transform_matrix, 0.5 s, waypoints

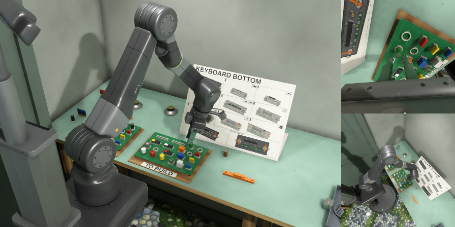R 482 -132 60, -14 26 -96, -87 -49 0, 24. Base. Camera -631 -663 1039, 72 40 -57, 47 -88 -2
matrix: 0.470 -0.872 -0.140 0.482 -0.833 -0.490 0.257 -0.132 -0.292 -0.004 -0.956 0.060; gripper: 0.024
base: 0.000 0.000 0.000

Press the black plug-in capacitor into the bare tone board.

matrix: 0.535 -0.831 -0.152 0.473 -0.801 -0.556 0.222 -0.003 -0.269 0.003 -0.963 0.087; gripper: 0.029
